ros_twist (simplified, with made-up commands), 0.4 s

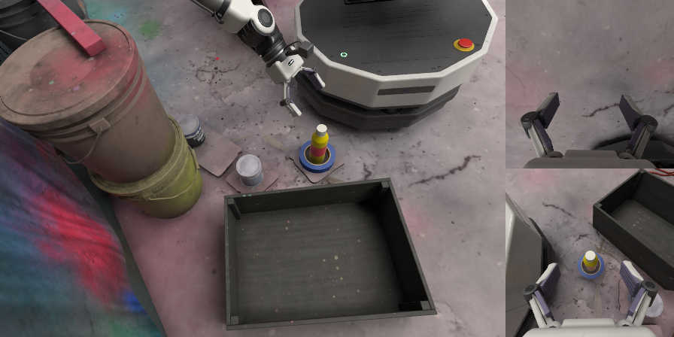R 329 -256 251, 42 56 -71, 80 -60 0, 96. L 563 248 147, 0 0 -100, 0 -100 0, 96. Camera 808 -330 793, -47 -11 -87, -2 99 -11

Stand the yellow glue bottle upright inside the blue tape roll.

right_twist: {linear: {x: 0.000, y: 0.000, z: 0.003}, angular: {x: 0.00, y: 0.00, z: 0.00}}
right_gripper: {position: 0.096}
left_twist: {linear: {x: 0.000, y: -0.001, z: -0.001}, angular: {x: 0.00, y: 0.00, z: 0.00}}
left_gripper: {position: 0.096}
